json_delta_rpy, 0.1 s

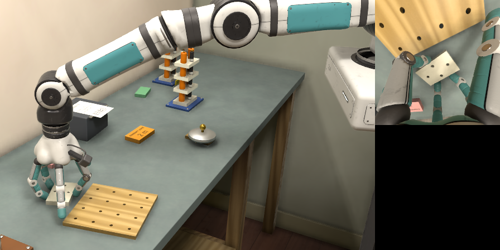R 777 135 15, 0 0 -100, 100 1 0, 57, tips 0 -35 147, 112 -37 129, 21 29 146, -22 30 146, -112 -36 130. Camera 437 1116 673, 5 -90 -43, -100 -8 5

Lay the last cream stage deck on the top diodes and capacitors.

{"arm": {"position": {"x": 0.0, "y": -0.1, "z": -0.3}, "grip": 0.24, "thumb": {"thumb_x": 0.0, "thumb_y": 3.9, "thumb_z": -2.3}, "middle": {"middle_x": -2.3, "middle_y": -3.3, "middle_z": -1.5}, "ring": {"ring_x": 2.3, "ring_y": -3.4, "ring_z": -2.3}, "little": {"little_x": 1.2, "little_y": 0.1, "little_z": 1.3}}}
